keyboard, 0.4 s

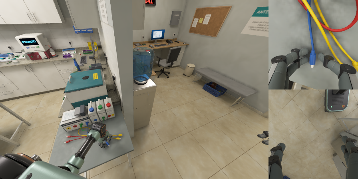R 559 354 119, 0 100 0, -97 0 26, 126, tips 0 -75 146, 12 74 147, -12 74 147. L -228 819 288, 5 100 -4, 69 0 72, 22, tips 0 20 145, 12 -19 146, -12 -19 146. Base. Head 15 40. Camera 1655, 0 64 77, 100 0 0

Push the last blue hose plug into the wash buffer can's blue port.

R> s1 L> f5 s1 x5 thumb 0 -4 0 index 0 3 0 middle 0 4 0
